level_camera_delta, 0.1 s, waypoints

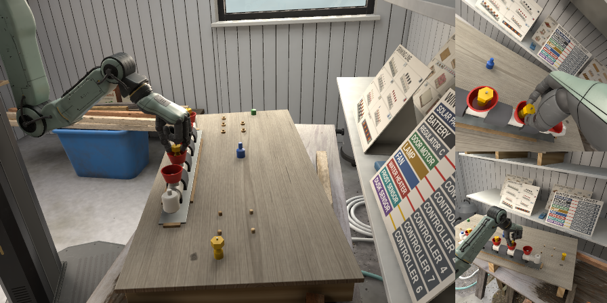R -173 416 900, 0 100 0, 97 0 -25, 9, tips 13 36 149, 25 74 150, 8 54 84, -14 50 74. Base. Camera 1264, -3 44 90, 100 7 0

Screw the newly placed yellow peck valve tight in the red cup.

R500499500500499500491t508505499i496496499m500500500r500501499 B500500500
